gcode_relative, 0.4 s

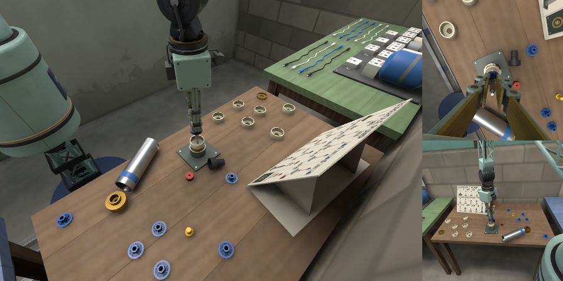R 405 -511 156, 0 0 -100, -50 -87 0, 15. Camera 136 -888 584, 44 50 -74, 75 -67 0

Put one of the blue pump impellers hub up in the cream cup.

G91 G1 X0.1 Y0.0 Z-4.7 A0.0 B0.0 C0.0 S0.0
